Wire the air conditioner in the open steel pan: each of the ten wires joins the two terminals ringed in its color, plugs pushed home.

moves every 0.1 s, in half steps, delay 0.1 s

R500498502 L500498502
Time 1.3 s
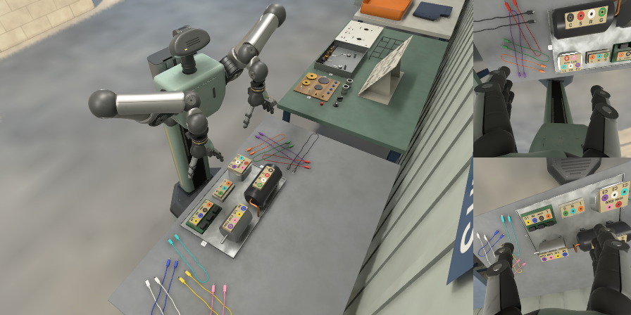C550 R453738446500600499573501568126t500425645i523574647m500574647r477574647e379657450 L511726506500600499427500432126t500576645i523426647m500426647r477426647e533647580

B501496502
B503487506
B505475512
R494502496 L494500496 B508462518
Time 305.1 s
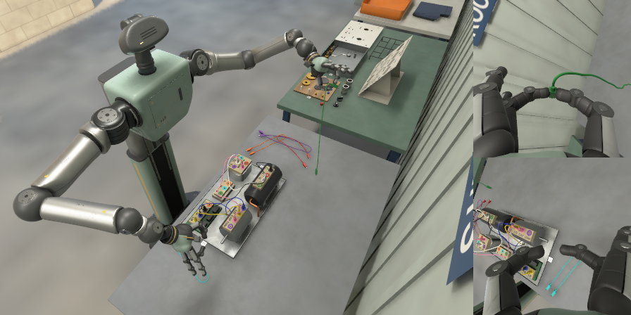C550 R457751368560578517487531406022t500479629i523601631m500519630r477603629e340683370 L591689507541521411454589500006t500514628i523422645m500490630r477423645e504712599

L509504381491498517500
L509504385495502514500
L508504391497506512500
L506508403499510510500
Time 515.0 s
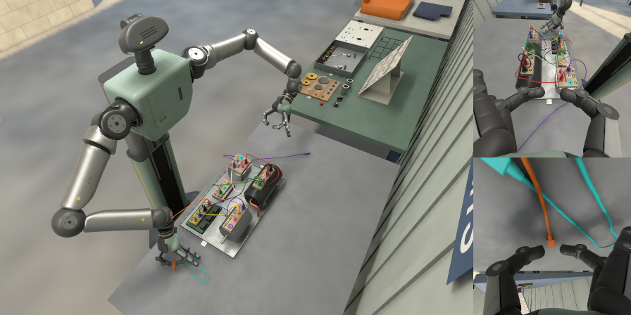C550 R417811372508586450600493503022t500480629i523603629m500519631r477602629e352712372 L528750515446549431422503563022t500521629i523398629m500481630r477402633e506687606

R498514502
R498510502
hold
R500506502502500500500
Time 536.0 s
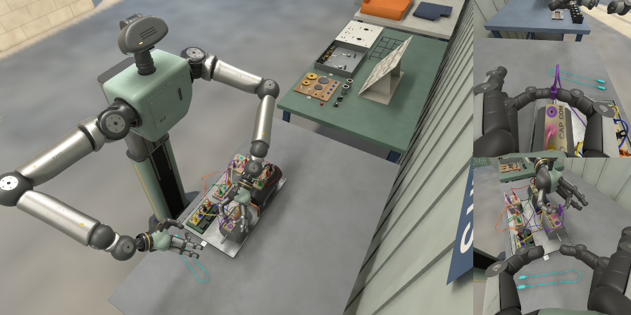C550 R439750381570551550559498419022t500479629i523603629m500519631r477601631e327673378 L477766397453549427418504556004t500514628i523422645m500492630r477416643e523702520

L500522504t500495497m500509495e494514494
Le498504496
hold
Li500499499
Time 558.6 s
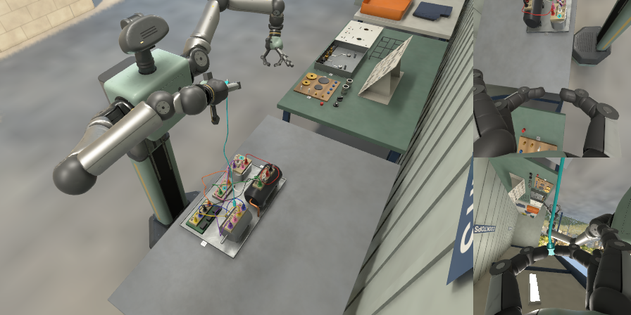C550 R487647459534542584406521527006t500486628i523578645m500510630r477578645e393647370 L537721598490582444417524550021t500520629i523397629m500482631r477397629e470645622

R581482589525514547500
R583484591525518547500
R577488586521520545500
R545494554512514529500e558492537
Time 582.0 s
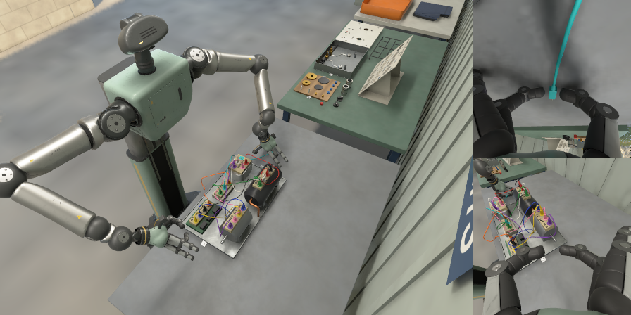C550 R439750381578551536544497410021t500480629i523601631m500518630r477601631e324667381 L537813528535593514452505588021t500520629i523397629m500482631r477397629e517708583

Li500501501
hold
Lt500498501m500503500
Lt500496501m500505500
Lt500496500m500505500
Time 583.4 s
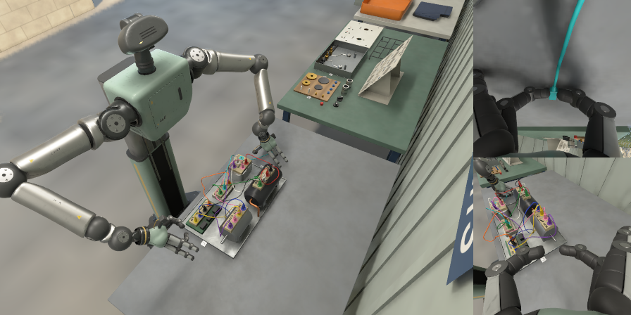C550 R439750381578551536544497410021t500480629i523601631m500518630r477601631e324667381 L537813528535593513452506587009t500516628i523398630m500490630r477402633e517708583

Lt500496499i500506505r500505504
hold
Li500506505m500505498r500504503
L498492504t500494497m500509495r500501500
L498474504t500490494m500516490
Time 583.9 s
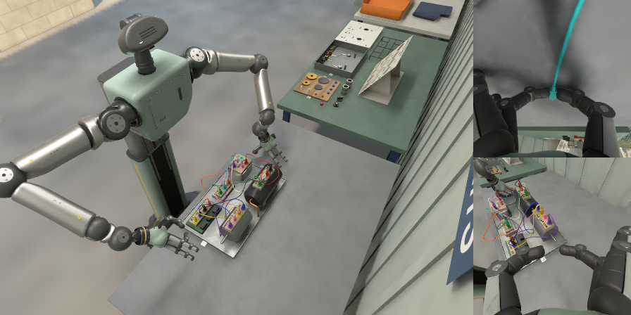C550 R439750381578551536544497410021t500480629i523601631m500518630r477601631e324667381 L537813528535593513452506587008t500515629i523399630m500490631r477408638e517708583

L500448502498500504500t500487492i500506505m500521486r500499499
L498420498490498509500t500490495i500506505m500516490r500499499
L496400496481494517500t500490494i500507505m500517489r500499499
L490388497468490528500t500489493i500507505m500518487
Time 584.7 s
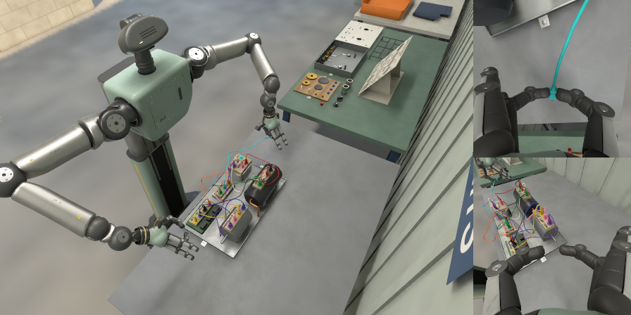C550 R439750381578551536544497410021t500480629i523601631m500518630r477601631e324667381 L533777526507598483441518579006t500514628i523413641m500490630r477416643e505687607

L463452476468490532500i500502501
L444464467464490538500i500501500
L428470462460490544500
L419474459459490546500i500502501
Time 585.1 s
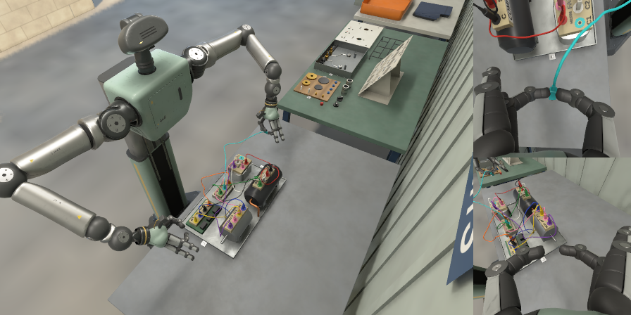C550 R439750381578551536544497410021t500480629i523601631m500518630r477601631e324667381 L525768520488592462432521571006t500514628i523414642m500490630r477416643e500683612

L415480455459490548500i500504502
L411486451461490550500
L413496453465492548500
L423506458470494540500i500503501
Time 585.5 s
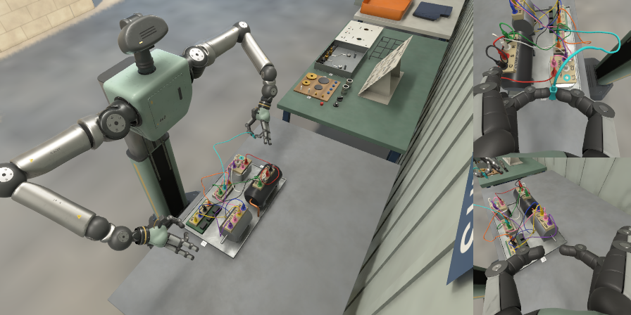C550 R439750381578551536544497410021t500480629i523601631m500518630r477601631e324667381 L506762510463567436422514560006t500514628i523417643m500490630r477416643e496682615

L438522467476496531500
L455542477481498525500i500503501
L471558488485498519500t500489493i500503501m500519487
L484572495491498513500t500492496i500504502m500514492r500496498e528540468
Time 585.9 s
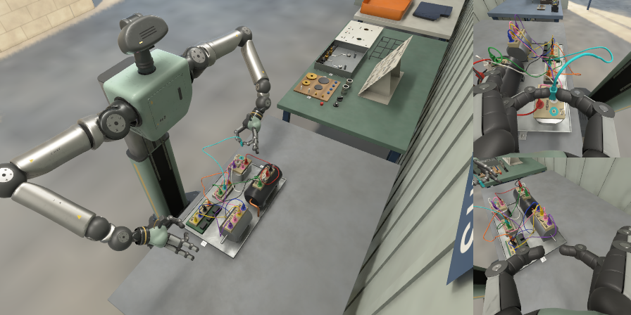C550 R439750381578551536544497410021t500480629i523601631m500518630r477601631e324667381 L492768501450542424418504557006t500514628i523421644m500490630r477416643e500690611

L492570500494498508500t500495498m500510495e524538469
L500552500498500502500t500494497i500501501m500511494
L496536502t500495497m500510494
L498516500t500494497m500511494
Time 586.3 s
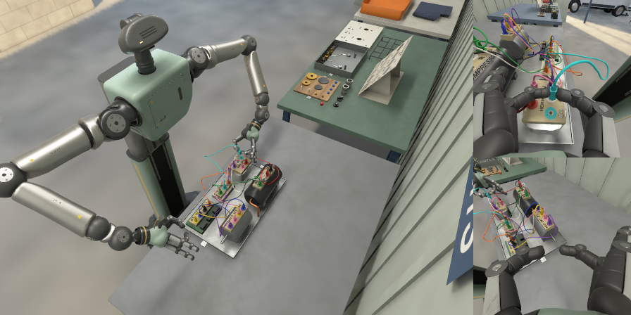C550 R439750381578551536544497410021t500480629i523601631m500518630r477601631e324667381 L491781500448536423417502556007t500514628i523423646m500490631r477413641e504697606

Lt500493496i500499499m500512493
L498500500t500491496m500514492
Lt500490495m500516490
Lt500489494m500518489
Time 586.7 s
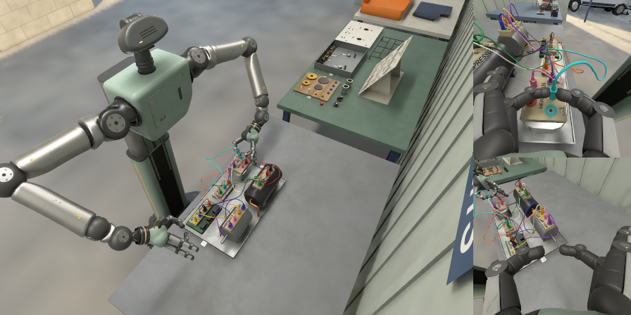C550 R439750381578551536544497410021t500480629i523601631m500518630r477601631e324667381 L491783500449537422417502556006t500514628i523423645m500490631r477412641e504697606

L502502504t500484490i500498499m500525481r500499499
L509506512502500502500t500478484m500532471
L509510514i500499500m500533470r500500499
L507516510502500502500r500503502
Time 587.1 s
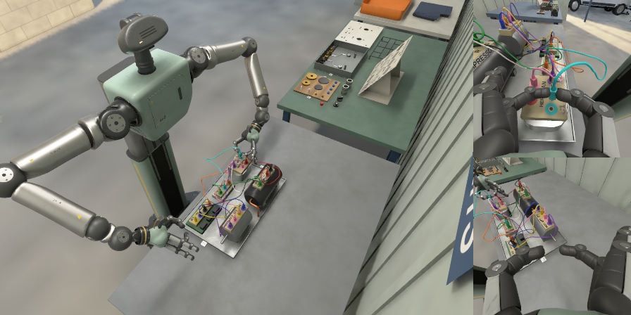C550 R439750381578551536544497410021t500480629i523601631m500518630r477601631e324667381 L492783502448537423417501556006t500514629i523421644m500490631r477412640e504697606

L502516506t500478483i500501501m500534469r500505503
L500512504t500478484i500502501m500533471r500506503
L500510502t500481487i500504502m500529476r500504502
L498510502t500484490m500526481r500503501
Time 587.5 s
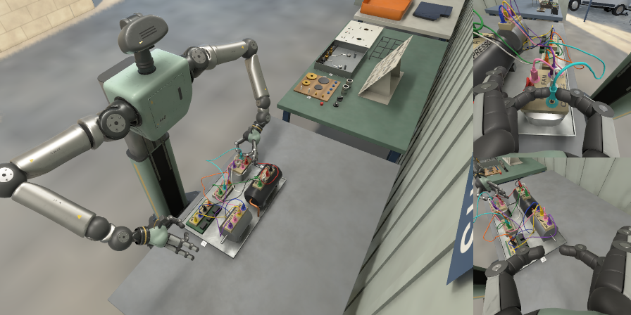C550 R439750381578551536544497410021t500480629i523601631m500518630r477601631e324667381 L493786503448537423417500556006t500514629i523421645m500490631r477417643e505698605

L498512502t500482487i500502500m500529477r500502501
L498518502t500480485i500500499m500531473
L498520502t500478484i500498499m500534470r500502500
Lt500477483m500535468r500501500
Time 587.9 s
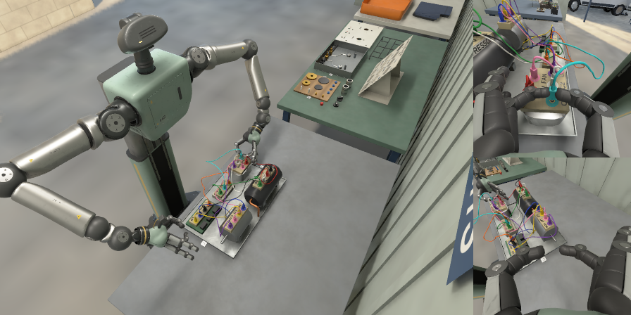C550 R439750381578551536544497410021t500480629i523601631m500518630r477601631e324667381 L493788503448537423417501556006t500514629i523425646m500490631r477421645e505699604

hold
L500506502
hold
hold
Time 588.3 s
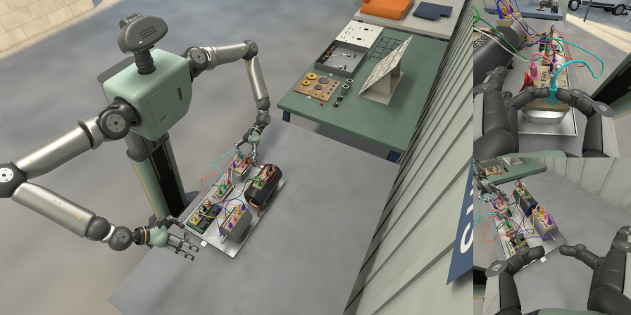C550 R439750381578551536544497410021t500480629i523601631m500518630r477601631e324667381 L493789503448537423417501556006t500514629i523422645m500490631r477423645e505700604

L500502500t500480485m500532473
L500496500t500481487m500530476
L502494498t500482488m500528478
L506496496t500483489m500527480
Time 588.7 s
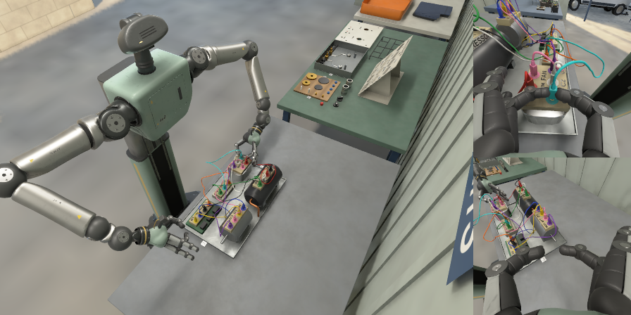C550 R439750381578551536544497410021t500480629i523601631m500518630r477601631e324667381 L493789503448537423417500556006t500514629i523422645m500490632r477423645e505700604

L506496496t500484490m500526481
L506496494m500525482
hold
Lt500484490m500524482
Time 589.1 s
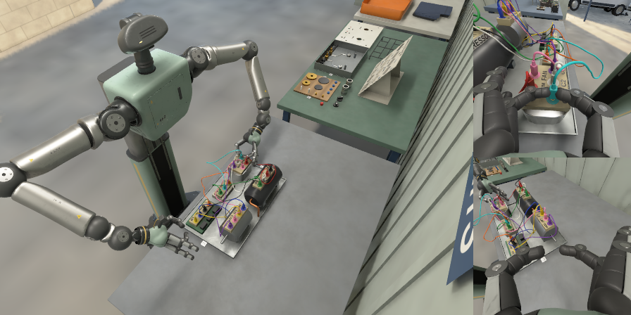C550 R439750381578551536544497410021t500480629i523601631m500518630r477601631e324667381 L493789503448537423417500556006t500514630i523422645m500491632r477423645e505700604

Lt500484489m500525481
L502498498t500478483i500499499m500532470
L498498500t500476482i500499500m500534468
L496506500500500498500
L496514500
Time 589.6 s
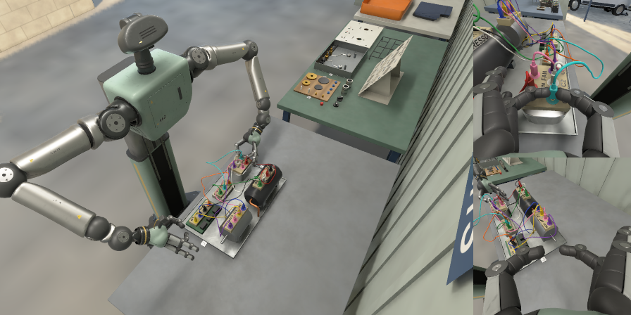C550 R439750381578551536544497410021t500480629i523601631m500518630r477601631e324667381 L493789503448537423417500556006t500514629i523421645m500491632r477423645e505700604

L498520500502500498500i500501500
L498524500504500498500
L498522500502500500500
L498520500498500502500
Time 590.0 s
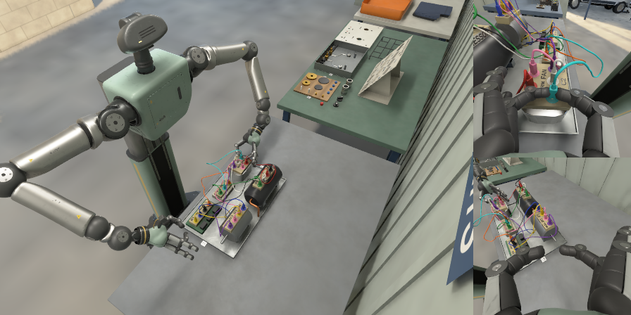C550 R439750381578551536544497410021t500480629i523601631m500518630r477601631e324667380 L493791503448538423417501556006t500514629i523422645m500490631r477423645e505701603

L498518498506498498500
L496516498518498491500
hold
L498518498500500502500
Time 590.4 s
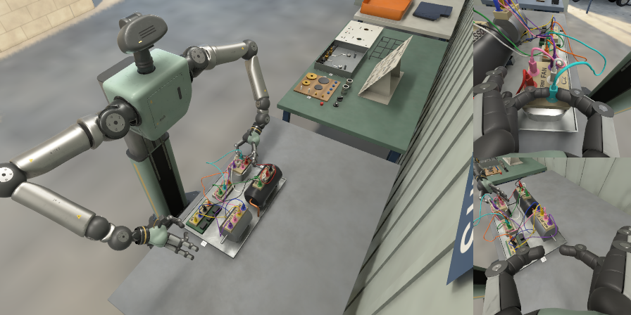C550 R439750381578551536544497410021t500480629i523601631m500518630r477601631e324667380 L493791503450544425417501556006t500514629i523422645m500490631r477423645e505700604

L498518500494500506500
hold
hold
L498510500
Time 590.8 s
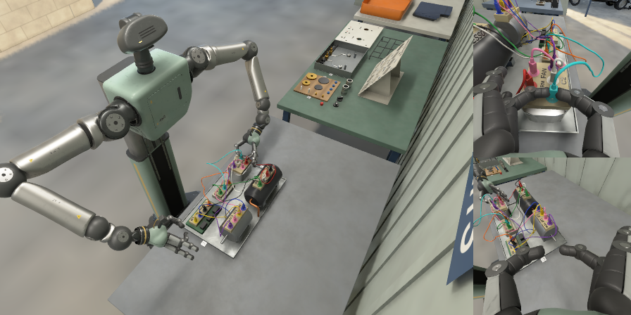C550 R439750381578551536544497410021t500480629i523601631m500518630r477601631e324667380 L493791503449540424417502556006t500514629i523422645m500490631r477423645e505700604

L498504500
L498502498t500483488i500494497m500527478r500493497
Lt500495495i500486492m500509492r500486492
Lt500504500i500479487m500494499r500478486
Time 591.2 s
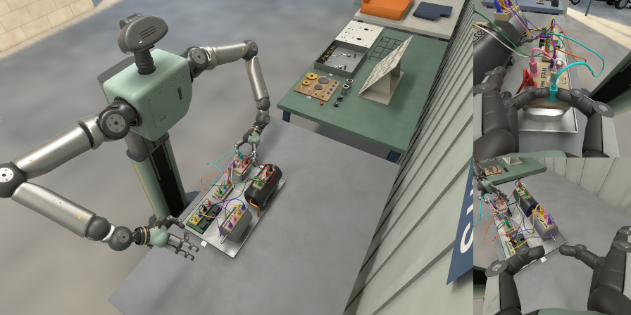C550 R439750381578551536544497410021t500480629i523601631m500518630r477601631e324668381 L493791503449541424417501556006t500514629i523420644m500491632r477420644e505700604

Lt500505500i500485491m500491499r500480486
Lt500506501i500490493m500490500r500482486
Li500493495m500494501r500487489
Lt500502500m500498500r500491492
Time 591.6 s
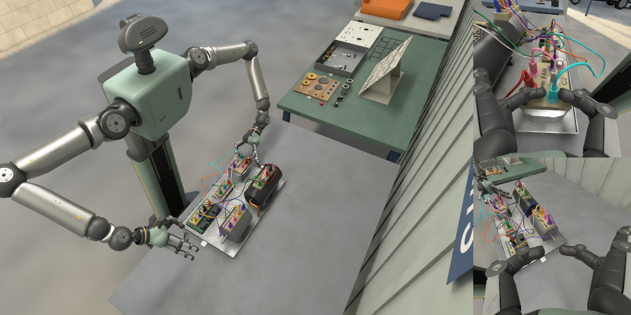C550 R439750381578551536544497410021t500480629i523601631m500518630r477601631e324667381 L493791502449541424417501556019t500519629i523401633m500482630r477398630e505700604

L498498504
L500482504
L502466506r500499498
L511456515r500499500
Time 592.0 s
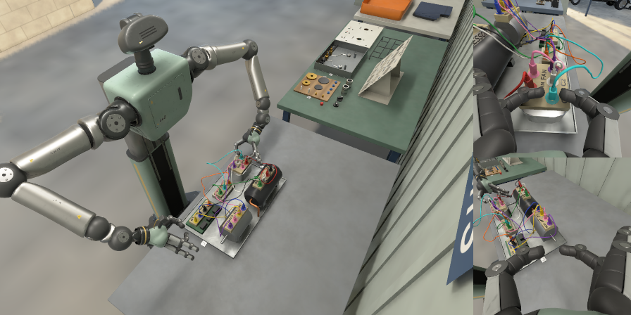C550 R439750381578551536544497410021t500480629i523601631m500518630r477601631e324667381 L493787503449541424417501556021t500520629i523399630m500481630r477393625e504698605

L518454529r500501501
L526454539i500498498r500501501
L531452546r500502503
L537442554
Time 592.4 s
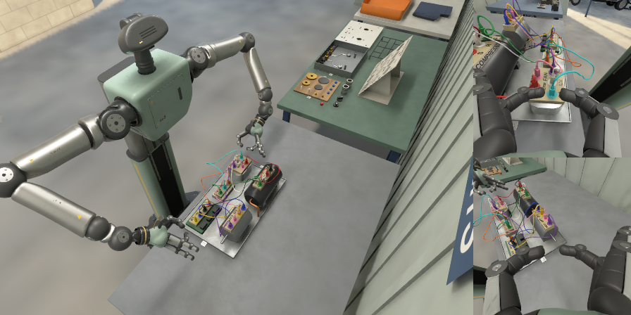C550 R439750381578551536544497410021t500480629i523601631m500518630r477601631e324667381 L498779509449541424417501556021t500520629i523399630m500482630r477395627e502692609

L539430560
L539418560
L535414552
L530418542
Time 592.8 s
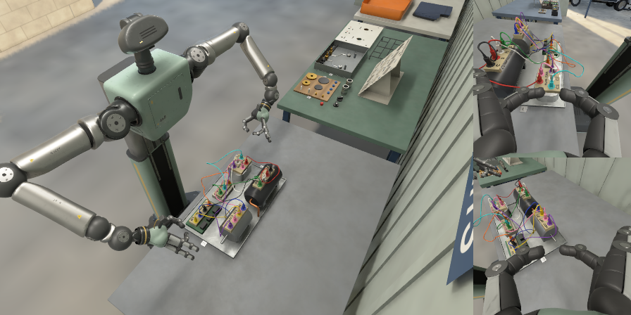C550 R439750381578551536544497410021t500480629i523601631m500518630r477601631e324667381 L507761523449541424417501556021t500520629i523399631m500482630r477397629e493680618

L524428535e473484520
L515446525
L513458517
L505478510
